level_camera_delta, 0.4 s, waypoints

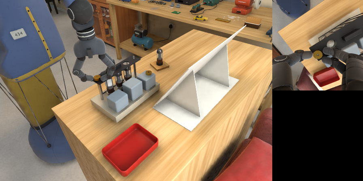R -187 441 623, 0 100 0, 98 0 19, 27, tips 0 -26 159, 15 24 160, -15 24 160. Camera 593, -5 63 77, 100 7 0

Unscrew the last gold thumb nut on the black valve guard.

R500500500500570500499t500500500i500500500m500499500
